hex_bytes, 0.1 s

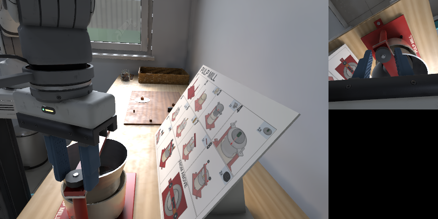R -113 187 214, 1 100 1, -95 0 32, 39. Base. Camera 1202, 2 36 93, 100 -6 0

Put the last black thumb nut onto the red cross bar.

7DE7FF7727FF7FF7F1A59800800800
